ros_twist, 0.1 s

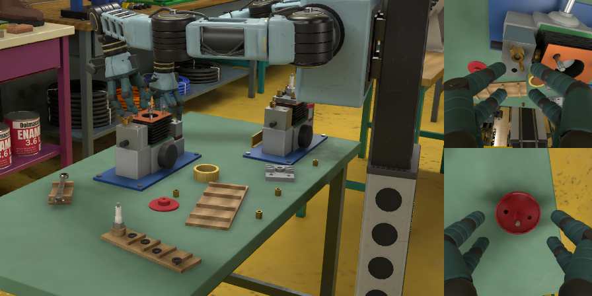R 583 -312 61, 0 0 -100, 89 -46 0, 75, tips 18 -46 131, 19 46 131, -19 46 131, -19 -46 131. L 526 50 184, -29 1 -96, -2 -100 0, 27, tips 18 22 131, 19 -21 131, -19 -22 131, -19 22 131. Base. Camera -150 1585 648, 26 -91 -32, -96 -29 3

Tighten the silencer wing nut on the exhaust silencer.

right_twist: {linear: {x: 0.000, y: 0.000, z: 0.000}, angular: {x: 0.00, y: 0.00, z: 0.00}}
right_gripper: {position: 0.076}
right_thumb: {thumb_x: 0.000, thumb_y: 0.000, thumb_z: 0.000}
right_index: {index_x: 0.000, index_y: 0.000, index_z: 0.000}
right_middle: {middle_x: 0.000, middle_y: 0.000, middle_z: 0.000}
right_ring: {ring_x: 0.000, ring_y: 0.000, ring_z: 0.000}
left_twist: {linear: {x: 0.021, y: -0.032, z: 0.001}, angular: {x: 0.01, y: -0.01, z: 2.19}}
left_gripper: {position: 0.027}
left_thumb: {thumb_x: 0.000, thumb_y: 0.000, thumb_z: 0.000}
left_index: {index_x: 0.000, index_y: 0.000, index_z: 0.000}
left_middle: {middle_x: 0.000, middle_y: 0.000, middle_z: 0.000}
left_ring: {ring_x: 0.000, ring_y: 0.000, ring_z: 0.000}
cmd_vel: {linear: {x: 0.000, y: 0.000}, angular: {z: 0.00}}
